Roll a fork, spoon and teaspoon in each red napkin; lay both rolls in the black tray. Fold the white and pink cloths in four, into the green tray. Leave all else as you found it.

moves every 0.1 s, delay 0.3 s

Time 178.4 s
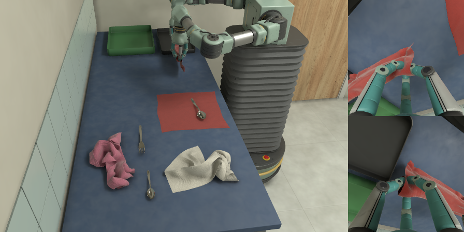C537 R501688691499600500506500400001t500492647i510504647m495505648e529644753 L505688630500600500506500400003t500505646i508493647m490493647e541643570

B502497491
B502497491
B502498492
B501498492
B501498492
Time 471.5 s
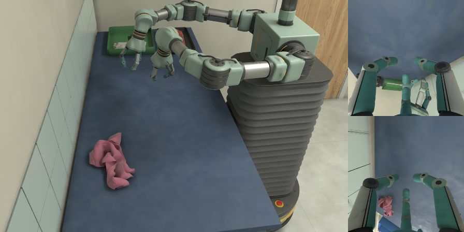C537 R444680585468592479595531492036t500474647i522513647m478513646e517630646 L480675557482592536447521418042t500529647i525485646m475486646e534630485

B499559500
B500555500
B500551500
B500546500
B499542500
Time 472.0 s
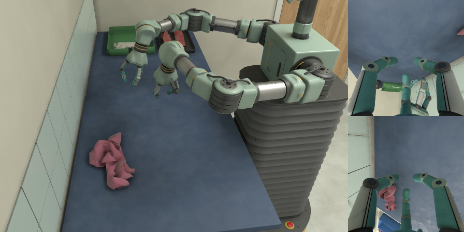C537 R448680551468592479595531492036t500474647i522513647m478513646e522630611 L485675523482592536447521418042t500529647i525485646m475486646e539630450

B499537500
B500532500
B500526500
B500521500
B500516500
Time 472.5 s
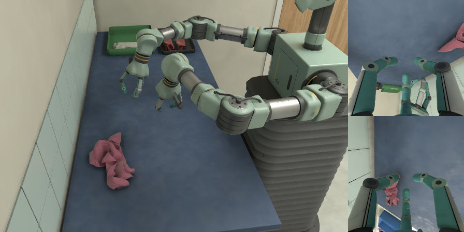C537 R452680528468593479595531492036t500474647i522513647m478513646e525630587 L488675500482592536447522418042t500529647i525485646m475486646e542630426

B500510500
hold
hold
hold
hold
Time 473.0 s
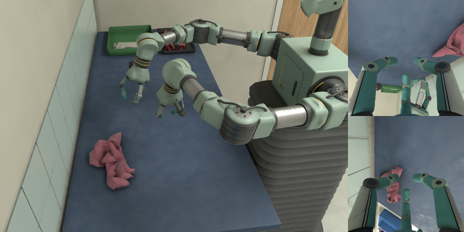C537 R453680519468593479595531492036t500474647i522513647m478513646e526630577 L489675491482592536447522418042t500529647i525485646m475486646e543630416

hold
hold
hold
hold
hold
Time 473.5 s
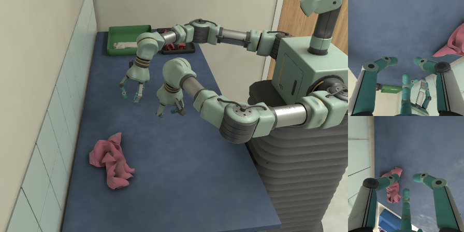C537 R452680520468592479595531492036t500474647i522513647m478513646e526630577 L489675492482592535447521418042t500529647i525485646m475486646e543630416

R501499497500501500500t500497500i503502500m497501500 L497500493499499501500t500503499i503499500m497498500
R500499493500502501500t500489500i510506500m490505500 L492500485497499502500t500508499i507496500m493496500
R499499488500503501500i509505500 L487501477495498504500
R498498486500503501500 L484502474494497505500t500505500
R497498485500504501500 L481503469494497505500
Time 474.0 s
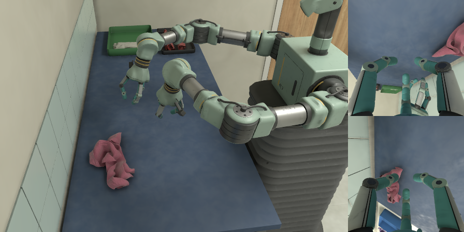C537 R452680519468592479595531491039t500472647i524514647m476514646e526630576 L488676490481592535448520417045t500531646i527485646m474485646e543630415

R497498483500504501500 L478503465493496506500
R496499481500505501500 L476503462492496506500
R496499480500505502500 L474503461491496507500
R496499480500505502500 L474504460491496507500
R496499481500505502500 L476504462492496507500
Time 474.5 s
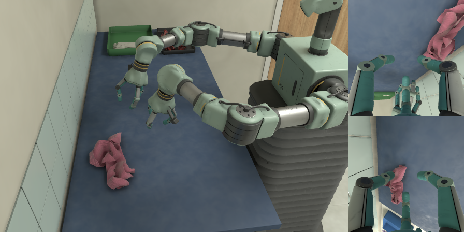C537 R450680512466592481594532486057t500463647i532518647m468518646e525630570 L479677476473593525450508414058t500537646i532482646m468482646e545628412

R497499483500505501500 L479503466493496506500
R498499486500504501500 L481502471494496505500
R499498488500503501500 L484502476494497505500
R499498491500502501500 L488501481495498504500
R500498495 L493500488
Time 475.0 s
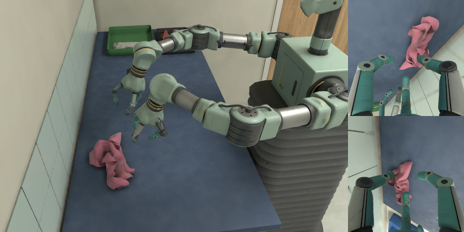C537 R448680503462591484592534478057t500463647i532518647m468518646e524630560 L467679459462592511456493411058t500537646i532481646m468482646e546628410

hold
hold
L502499501
hold
hold
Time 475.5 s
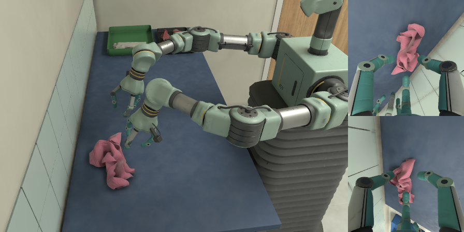C537 R447680500461591485591535476057t500463647i532518647m468518646e524630555 L462680452458591505458486410058t500537646i532481646m468482646e546628410

hold
hold
R501499501
hold
R502499501
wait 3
L501500500498502500500t500496500i496502500m504502500
L501502500497503499500
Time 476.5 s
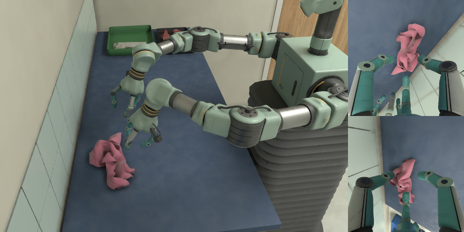C537 R447680500461591485591535476057t500463647i532518647m468518646e524630555 L462680452458591505458486410058t500537646i532481646m468482646e546628410

L500503500496505499500t500496500i496502500m504502500
L500503500496505498500t500496500i496502500m504502500
L500504500496506498500t500499500i499501500m501501500
L500504500495506498500t500495499i493504498m507504498
L500506499495507498500t500498500i498501500m501501500
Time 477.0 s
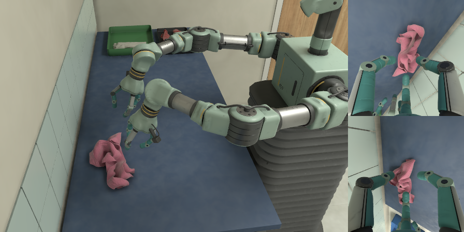C537 R447680500461591485591535476057t500463647i532518647m468518646e524630555 L462682452460591504454483413049t500533646i528484646m472484646e545628411

L500506499494508498500t500494498i492505497m508505497
L500507499494509497500t500500501i501499501m499499501
L500507500493509497500t500496499i494503498m506503498
L500508499493509497500t500502502i504498502m496498502
L499508499493510497500t500502501
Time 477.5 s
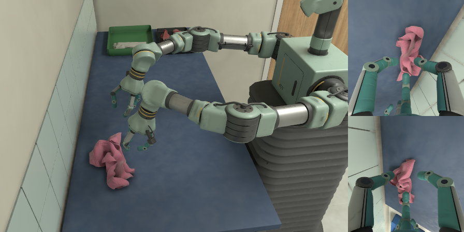C537 R447680500461591485591535476057t500463647i532518647m468518646e524630555 L461685451463593501444478420035t500527645i522487645m478488645e544628414

L499508499492510497500
L499508499492511497500
L500508499492511497500
L500509499492511497500
L500508499493510497500
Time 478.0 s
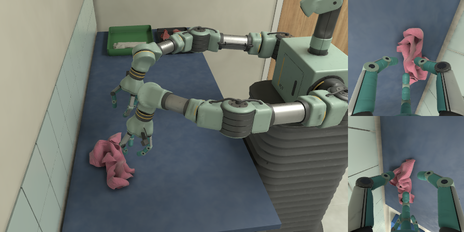C537 R447680500461591485591535476057t500463647i532518647m468518646e524630555 L460689450468595495431473433041t500529647i525486647m475486647e542629419

L499508499493509497500
L500508499494508498500
L500508499494508498500
L500511499496506499500
L500514500497504499500
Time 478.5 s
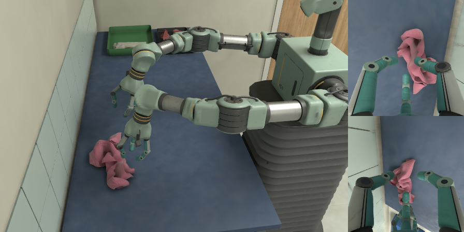C537 R447680500461591485591535476057t500463647i532518647m468518646e524630555 L459694450472595489420470448042t500529647i525486647m475486647e540630425

L500517499
L499517499499501500500
L500517500
L500515500
L501509500
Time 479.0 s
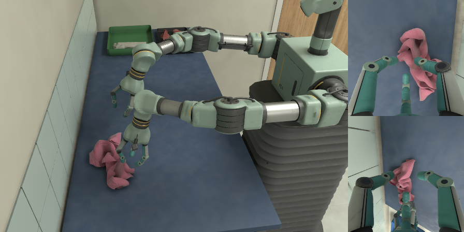C537 R447680501461591485591535476057t500463647i532518647m468518646e524630556 L458700449472595486416469456042t500529647i525486647m475486647e539634429

hold
hold
hold
hold
hold
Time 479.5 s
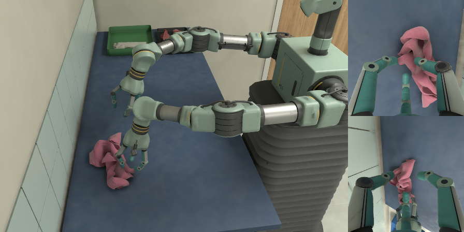C537 R447680501461591485591535476057t500463647i532518647m468518646e524630556 L457706449472595486416469456042t500529647i525486647m475486647e539638430

hold
L503498500
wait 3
L502501500
L502504499
L502508499
L502510499
L502511499
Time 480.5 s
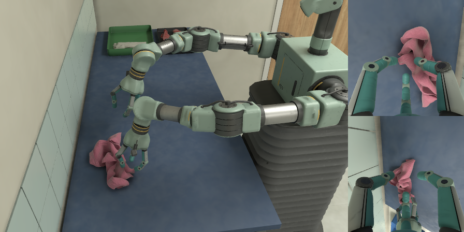C537 R447680501461591485591535476057t500463647i532518647m468518646e524630556 L457706449472595486416469456042t500529647i525486647m475486647e539638430

L502511499
L502509500
L501507500
hold
hold
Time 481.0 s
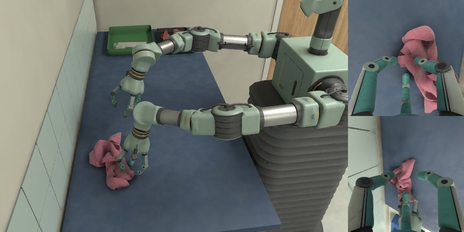C537 R447680500461591485591535476057t500463647i532518647m468518646e524630555 L457711448472595486416469456042t500529647i525486647m475486647e539642431

L503499500
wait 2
Lt500496500i496502500m504502500
Lt500495500i495502500
L502499500t500495500i495503500m505503500
Lt500495500i495503500m505503500
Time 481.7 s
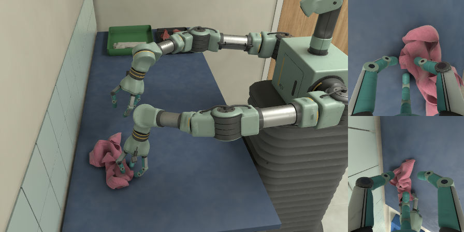C537 R447680501461591485591535476057t500463647i532518647m468518646e524630555 L457713449472595486416469456042t500529647i525486647m475486647e539643431

Lt500495500i495503500m505503500
Lt500495500i495503500m505503500
L503499500t500495500i495503500m505503500
Lt500495500i495503500m505503500
Lt500495500i495503500m505503500
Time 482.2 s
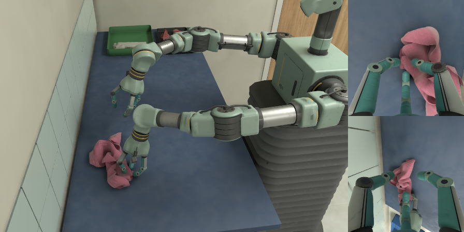C537 R447680501461591485591535476057t500463647i532518647m468518646e524630555 L457713448472595486416469456027t500521647i518489647m482489647e539643431

Lt500495500i494503500m505503500
Lt500494500i494503500m505503500
Lt500494500i494504499m505503500
Lt500494500i494504499m505503500
Lt500494499i494504499m506503499
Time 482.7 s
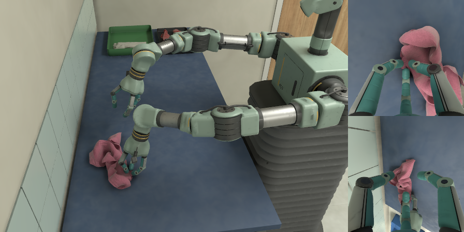C537 R447680500461591485591535476057t500463647i532518647m468518646e524630555 L457713448472595486416469456011t500514647i512493648m489494647e539643431

Lt500494499i494503499m506503499
Lt500494499i493504499m507504499
Lt500494499
Lt500494497i490506495m510506495
Lt500484491i480512486m520512486
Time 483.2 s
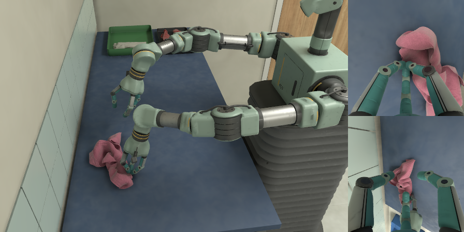C537 R447680501461591485591535476057t500463647i532518647m468518646e524630555 L457713448472595486416469456000t500507647i506496648m493496648e539643431

Lt500477486i472517477m528516477
Lt500477486i470517476m530517476
hold
hold
L502499500
hold
hold
L502500500
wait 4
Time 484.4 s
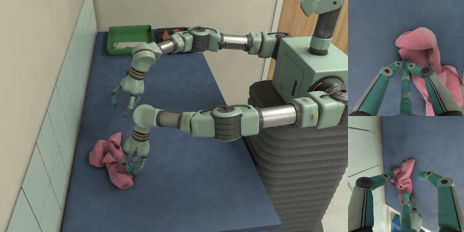C537 R447680501461591485591535476057t500463647i532518647m468518646e524630555 L457713448472595486416469456000t500505648i505496649m495496649e538643432

L502501500
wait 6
L504497500
L507492501
L509486501
L511480501
L512477500
L513476501
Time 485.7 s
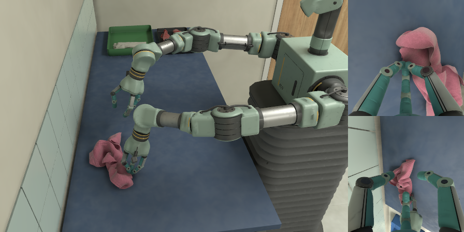C537 R446681501461591485591535476057t500463647i532518647m468518646e524630555 L457713449472595486416469456000t500505648i505496649m495496649e539642431

L512477501
L512479501t500499499i497503498m503502498
L510482501i498502497m502502497
L509485501i498502497m502502497
hold
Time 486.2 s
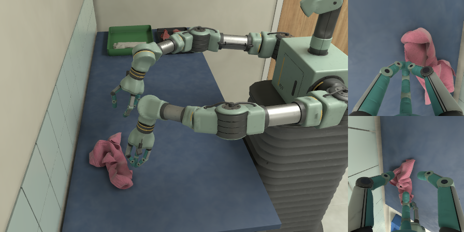C537 R447680501461591485591535476057t500463647i532518647m468518646e524630556 L462703449472595486416469456000t500505648i505496649m495496649e540635424

L504495500t500496498i495503497m505503497
Lt500496498i494504497m506504497
Lt500496498
Lt500496498i494504496
hold
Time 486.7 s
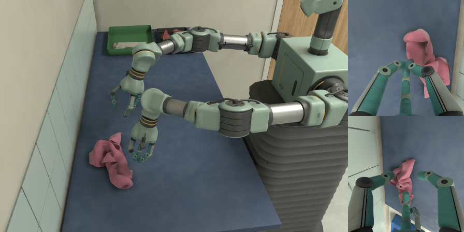C537 R447680500461591485591535476057t500463647i532518647m468518646e524630555 L465698449472595486416469456000t500506648i507495649m493495648e541631421

hold
L501499501m506504496
hold
hold
Lt500496498
L501498500m507504496
Li494504496
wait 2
Li493504496
hold
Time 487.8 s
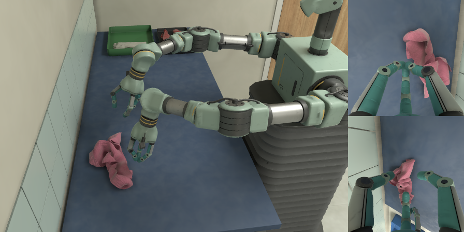C537 R447680500461591485591535476057t500463647i532518647m468518646e524630555 L464698450472595486416469456000t500506647i507495648m494495648e541631422

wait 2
L502499500t500496497
hold
Lm506504496
L501498500501500500500t500503500i499501498m501500498
L500498500t500518501i513493500m487492500
L499498500502501501500t500525500i524486500m476486500
L499499501503501501500t500527500i524486500m476486500
L499499501503501501500m484491499
L499498501503501501500i507496499
L499498501504502502500t500502500m497499500
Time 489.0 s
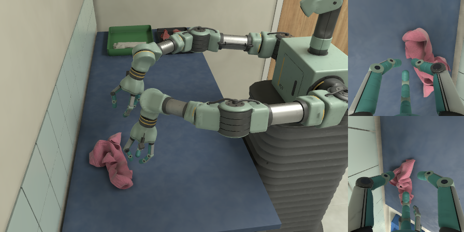C537 R447680501461591485591535476057t500463647i532518647m468518646e524630555 L464698450472595488416469456035t500526647i521487648m479486648e541631422

L499498501504502502500i501500500m499500500
L499499501504501502500t500499500i500501500m500501500
L498498501504501501500
L497498501504501501500
L497498501505502502500
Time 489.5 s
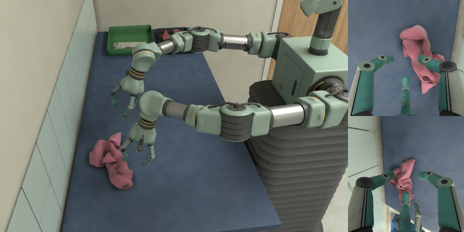C537 R447680500461591485591535476057t500463647i532518647m468518646e524630555 L462698450470595494415470456059t500538647i532481647m468481647e542632419

L497498501505502502500
L497498501506502502500
L497498501506502502500
L497498501506502503500
L496498501506502502500
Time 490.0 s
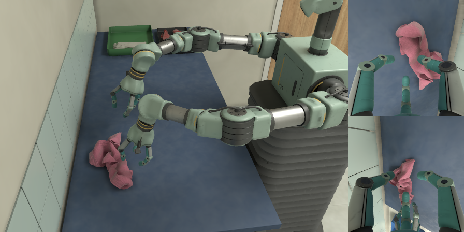C537 R447680500461591485591535476057t500463647i532518647m468518646e524630555 L460698451467595502415471456058t500537647i532481647m468481647e542634417

L496498501506502502500
L496498501506503502500
L497498502506503503500
L496498501506502503500
L496498501506502502500
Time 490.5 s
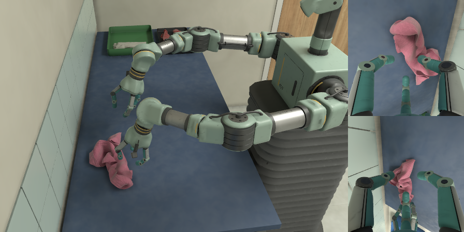C537 R447680500461591485591535476057t500463647i532518647m468518646e524630555 L457697452465593513414473457058t500537647i532481647m468481647e543637415

L497498501505502502500
L497498502505502502500
L497498502505502502500
L497499501505502502500
L498501502504501502500
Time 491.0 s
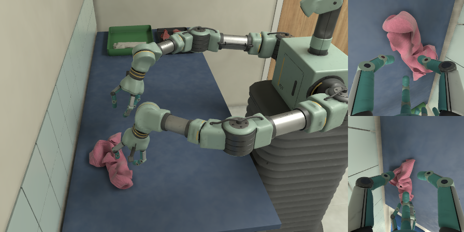C537 R447680500461591485591535476057t500463647i532518647m468518646e524630555 L455697452462590522413474457058t500537647i532481647m468481647e544640414

L498502501504501502500
L499503501
L499505501502501501500
L500507501
L500508501
